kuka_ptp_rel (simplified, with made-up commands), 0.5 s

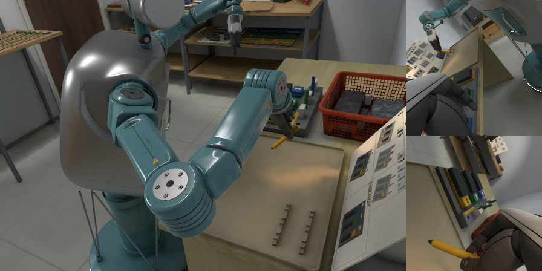R joints 92 71 -55 127 92 -62 -24, 524 -220 882, 36 -3 -93, 28 96 8, 1, tips 15 36 124, 16 57 125, 6 45 63. L joints 100 78 -56 94 126 -101 -65, 467 387 914, 1 0 -100, 3 100 0, 29, tips 15 -16 124, 15 -77 126, 6 -43 74. Torso joints 101. Base. Camera 309 -879 1317, -1 84 -54, 99 -5 -9

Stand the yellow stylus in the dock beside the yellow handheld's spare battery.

R: PTP_REL {A1 4.68, A2 -17.77, A3 -5.91, A4 7.13, A5 -30.78, A6 -4.22, A7 13.94}
R: GRIP(0.0)
L: PTP_REL {A1 0.05, A2 0.01, A3 0.03, A4 0.04, A5 0.02, A6 -0.03, A7 0.07}
L: GRIP(29.5)
